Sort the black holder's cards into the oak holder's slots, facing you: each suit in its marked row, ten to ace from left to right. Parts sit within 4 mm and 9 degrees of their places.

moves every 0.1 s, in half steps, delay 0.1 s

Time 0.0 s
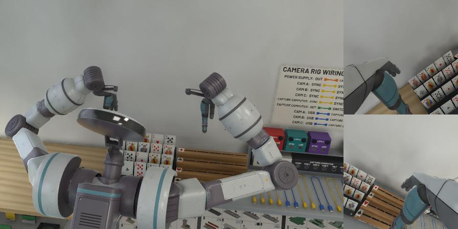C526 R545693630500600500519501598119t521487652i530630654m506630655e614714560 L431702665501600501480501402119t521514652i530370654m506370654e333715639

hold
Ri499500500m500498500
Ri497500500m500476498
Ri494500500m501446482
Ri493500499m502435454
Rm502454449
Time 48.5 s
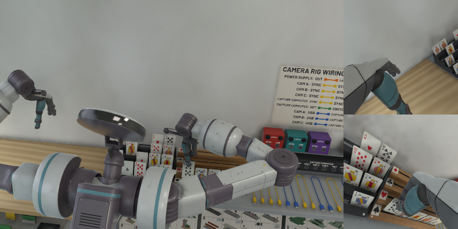C526 R529754640503598480534518592000t521548653i525565655m509554587e613703559 L359702646501600501480501402119t521514652i530370654m506370654e279709557

hold
hold
hold
R499504498504498499500
R499508498508496497500
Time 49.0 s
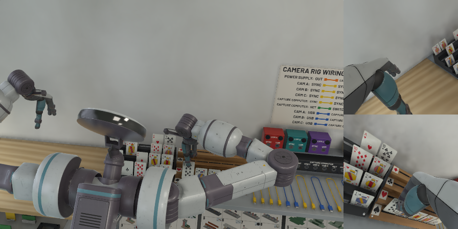C526 R529754640503598480534518592000t521548653i525565655m509554587e613703559 L359702646500600501480501402119t521514652i530370654m506370654e279709557

R499512496506496498500
R498516494
R498520494
R500522494
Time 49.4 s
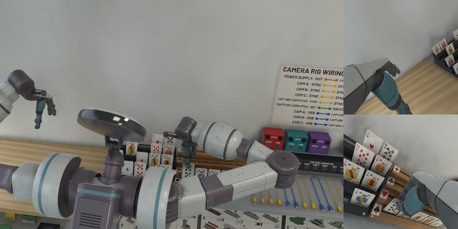C526 R529756639505598483532515594000t521548653i525565655m509554587e614704557 L359702646501600501480501402119t521514652i530370654m506370654e279709557

R500520494
R500518494
R499512496
hold
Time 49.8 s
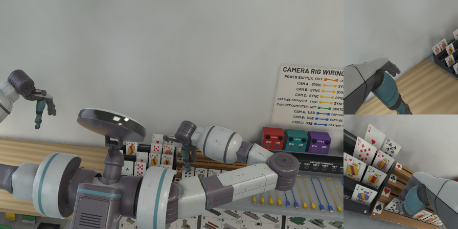C526 R529761638505598483532515594000t521548653i525565655m509554587e615706556 L359702646500600501480501402119t521514652i530370654m506370654e279709557

hold
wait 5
R501502497t500501500i500499500
Rt501500500i500501500
Rt500499500
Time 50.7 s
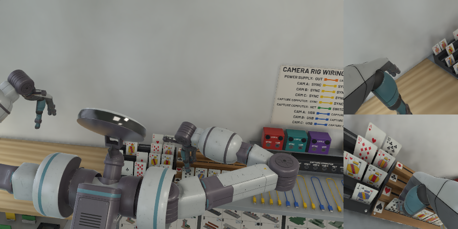C526 R529761637505598483532515594000t521547653i525565655m509554587e615707556 L359702646500600501480501402119t521514652i530370654m506370654e279709557

R500502500
Rt500500499i499503501
Rt500500499i499504501
R501498502t500496500i498513502
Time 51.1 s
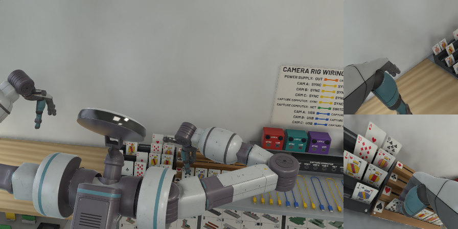C526 R529762637505598483532515594000t521545653i525564655m509554587e615707556 L359702646500600501480501402119t521514652i530370654m506370654e279709557

R501494502t500492500i498513499m500500503
R499486504t500494501i499510500m500500504
R499476509i500504498m500500505
R496460518t500501501i500501500e494474515
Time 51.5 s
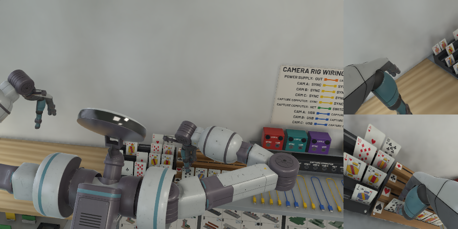C526 R529760638505598483532515594006t521539653i524575655m509554590e615706556 L359702646500600501480501402119t521514652i530370654m506370654e279709557

R489444529t500502500e485470530
R473432545502500499500t500503500e474466553
R460432558504500499500i500499500e466466568
R448436566506500498500e458462577
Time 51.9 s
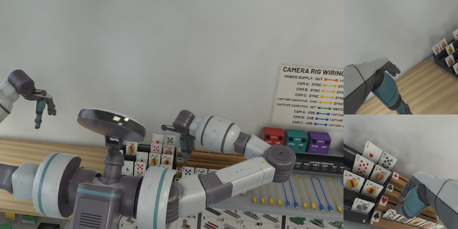C526 R526748645505599484532514594004t521541653i524576655m509554592e612701562 L359702646500600501480501402119t521514652i530370654m506370654e279709557

R443442568506502500500e453464579
R437446570508502499500e448462579
R434452573508502499500
R431462572508500499500
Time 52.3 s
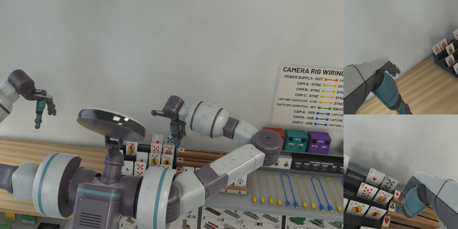C526 R513736660505599488533510594002t521542653i524575655m509554592e602693579 L359702646500600501480501402119t521514652i530370654m506370654e279709558

R429468570508500499500
R430480568506502500500
R432490561506502500500
R444508546
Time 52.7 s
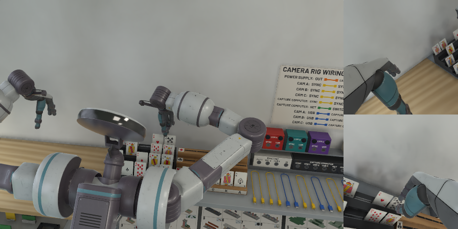C526 R498730675505600492534506594002t521542653i524575655m509554592e589688595 L359702646500600501480501402119t521514652i530370654m506370654e279709558

R457522529e465502535
R475534513e483506518
R487534500
R496528493
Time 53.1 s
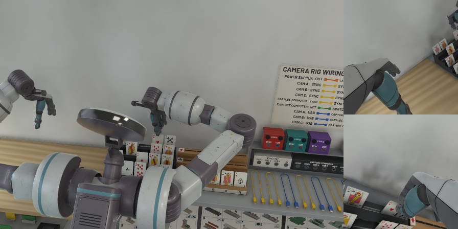C526 R490735680505600493534505594002t521542653i524575655m509554592e581688603 L359702646500600501480501402119t521514652i530370654m506370654e279709557

R498518494
R499510498
hold
hold
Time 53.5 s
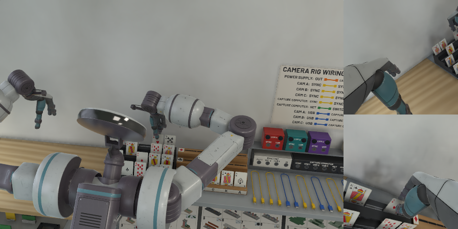C526 R490738679505600493534504594002t521542653i524575655m509554592e581690604 L359702646500600501480501402119t521514652i530370654m506370654e279709557

hold
R501502497t500504500i500495500
R501506496t500506500i501494500
R501508496i501493500
R499506496t500505500i501494500
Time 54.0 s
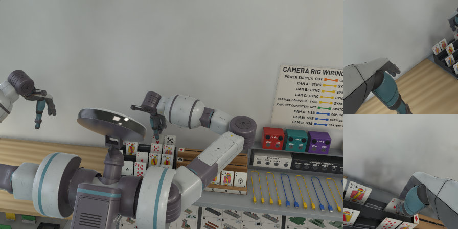C526 R490739679505600493534504594000t521546654i524570655m509554592e581690604 L359702646500600501480501402119t521514652i530370654m506370654e279709557

R499504498
Rt501504499i501495499m500500499
Rm500500497
R500498500t501505499i501495499m500500496
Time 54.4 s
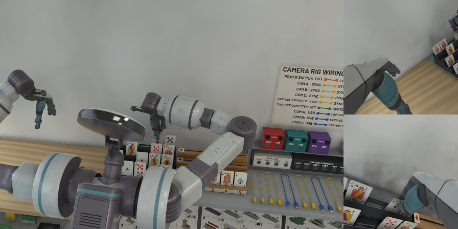C526 R490740678505600493534504594000t521549654i525566656m509554592e581691603 L359702646500600501480501402119t521514652i530370654m506370654e279709557

R501488504t500505499m500500496
R501476508i500496499m500500497
R501454515
R503434520
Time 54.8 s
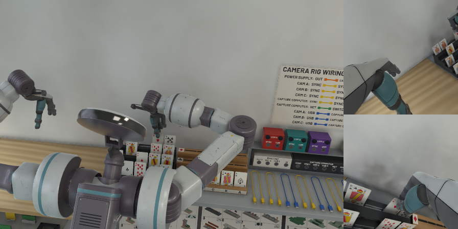C526 R490736679505600493534505594000t521550654i525566656m509554587e581690604 L359702646500600501480501402119t521514652i530370654m506370654e279709557

R503412527
R508402529
R520408523
R539420514498500501500e504466482
